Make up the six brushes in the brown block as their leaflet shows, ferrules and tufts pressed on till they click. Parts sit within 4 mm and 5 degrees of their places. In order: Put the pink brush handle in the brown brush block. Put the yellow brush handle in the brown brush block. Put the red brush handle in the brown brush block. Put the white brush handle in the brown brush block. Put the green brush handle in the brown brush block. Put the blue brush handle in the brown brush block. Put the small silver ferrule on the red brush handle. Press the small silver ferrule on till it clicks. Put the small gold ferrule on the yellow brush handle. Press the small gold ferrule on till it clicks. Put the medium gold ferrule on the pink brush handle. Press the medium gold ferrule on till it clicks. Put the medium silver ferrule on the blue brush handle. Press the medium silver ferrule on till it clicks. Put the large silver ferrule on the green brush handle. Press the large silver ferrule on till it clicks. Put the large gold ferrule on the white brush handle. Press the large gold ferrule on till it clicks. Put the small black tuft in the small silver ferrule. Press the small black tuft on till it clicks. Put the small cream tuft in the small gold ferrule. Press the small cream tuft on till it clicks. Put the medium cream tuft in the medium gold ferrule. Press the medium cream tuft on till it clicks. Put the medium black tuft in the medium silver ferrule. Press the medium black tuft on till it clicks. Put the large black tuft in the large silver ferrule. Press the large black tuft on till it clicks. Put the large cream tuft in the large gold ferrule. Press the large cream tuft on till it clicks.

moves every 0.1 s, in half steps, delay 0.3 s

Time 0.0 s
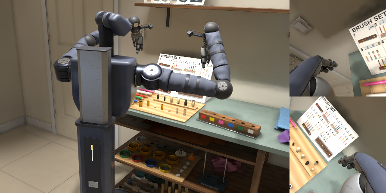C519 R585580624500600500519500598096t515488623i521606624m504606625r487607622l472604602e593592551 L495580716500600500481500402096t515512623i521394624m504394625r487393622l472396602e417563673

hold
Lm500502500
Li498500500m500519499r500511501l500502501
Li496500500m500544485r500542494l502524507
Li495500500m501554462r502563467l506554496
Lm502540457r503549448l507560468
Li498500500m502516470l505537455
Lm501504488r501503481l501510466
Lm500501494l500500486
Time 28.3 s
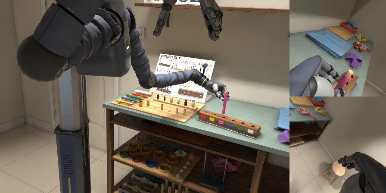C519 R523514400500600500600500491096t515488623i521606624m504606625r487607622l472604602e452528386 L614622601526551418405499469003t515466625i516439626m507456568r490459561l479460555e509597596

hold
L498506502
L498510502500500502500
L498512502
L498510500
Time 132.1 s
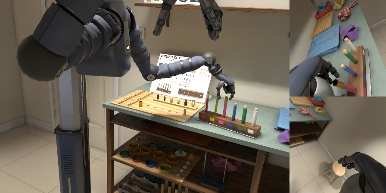C519 R523514400500600500600500491096t515488623i521606624m504606625r487607622l472604602e452528386 L613616598500600500401500514025t515481625i515425626m506456577r490460566l479461559e513590610

L405528523500490500500t500499500i500502500m500500499r500500501l500500501
L405538523500488500500t500499500r500500501l500500501
L409542525500484502500m500500501e398520497
L413546533500484502500
L417548543500484500500r500500499
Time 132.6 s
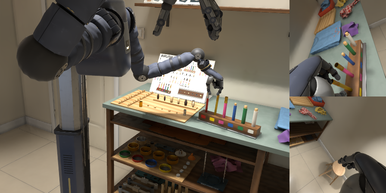C519 R523514400500600500600500491096t515488623i521606624m504606625r487607622l472604602e452528386 L596614602501600500400501509014t515474624i515433625m506456573r490460566l479461559e498594615

L428552555500484500500
L440556562500484502500
L456558564500486502500
L472556557500490500500
L487550540502494500500
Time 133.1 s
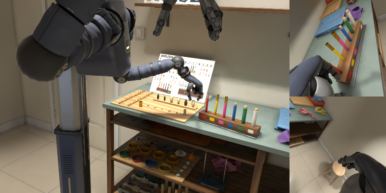C519 R523514400500600500600500491096t515488623i521606624m504606625r487607622l472604602e452528386 L573627613501600500400501494016t515475624i515432626m506456574r490460566l479461560e471596615

L495542524502496500500
L498526510
hold
L500500500
hold
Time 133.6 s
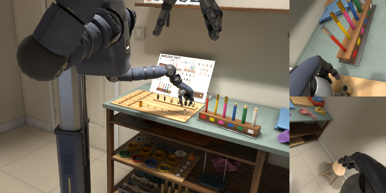C519 R523514400500600500600500491096t515488623i521606624m504606625r487607622l472604602e452528386 L566641626500600500401500485016t515475624i515432626m506456574r490460566l479461560e462595615

L500502500t500499500i500502500
L500512500t500495499i500506499m500500499r500500499l500500499
L500524500t500498500i500502500m499500500r500500501l501500500
L500526500r500500501
L500524500m500500501
L498518500
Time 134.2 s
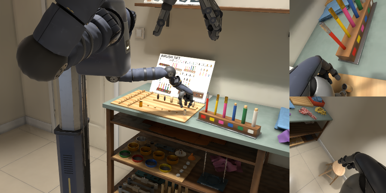C519 R523514400500600500600500491096t515488623i521606624m504606625r487607622l472604602e452528386 L566643626500600500401500485013t515473624i515434626m506456574r490460566l478461560e462595614

L500510500
L500504500
hold
Lt500495500i500505500
Li500506500
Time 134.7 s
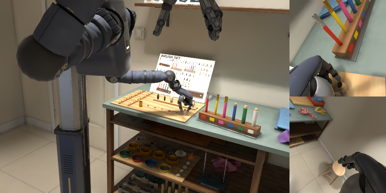C519 R523514400500600500600500491096t515488623i521606624m504606625r487607622l472604602e452528386 L566648626500600500401500485012t515473624i516434626m506457575r490460566l479461560e463596613

Lt500495500i500507500
Lt500495500i501507500
Lt500499500i500503499
Lt501495498i501507497m500500498r500500498l500500498
L500498500t501494498m500500497r500500497
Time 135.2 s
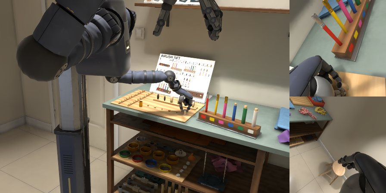C519 R523514400500600500600500491096t515488623i521606624m504606625r487607622l472604602e452528386 L566649626500600500401500485005t515468625i515440626m506457575r490460566l479461560e463596613

L500490500t501491498i501507498m500500497r500500497l500500497
L500476500t501492498m500500497r500500497
L500456500m500500497r500500497l500500498
L500446500m500500497r500500497l500500498
L500464500
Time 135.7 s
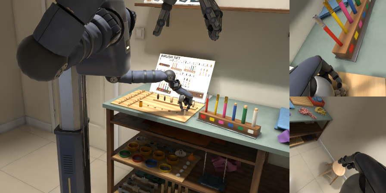C519 R523514400500600500600500491096t515488623i521606624m504606625r487607622l472604602e452528386 L566647626500600500401500485004t515468625i516441626m506456572r490460563l479461557e462596613

L500488500m500500497r500499498l500499498
hold
hold
L509478478
L520456451
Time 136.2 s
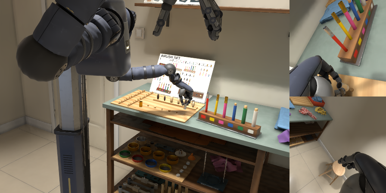C519 R523514400500600500600500491096t515488623i521606624m504606625r487607622l472604602e452528386 L566639626500600500401500485004t515468624i516441626m506456567r490460560l478460554e462595615

L536448435500504500500
L552448428500510500500
L568448432500512502500
L576448441500512502500
L582450451498514500500
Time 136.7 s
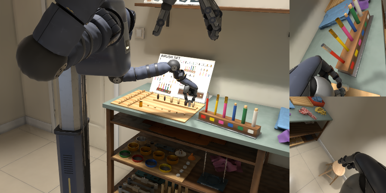C519 R523514400500600500600500491096t515488623i521606624m504606625r487607622l472604602e452528386 L573628613501600500401501489004t515468624i516441626m506456567r490459559l478459554e471597613

L587452457498514498500e602492489
L591452463500514498500e606486484
L595454465500514500500
L597458469500514500500
L597462473500514498500
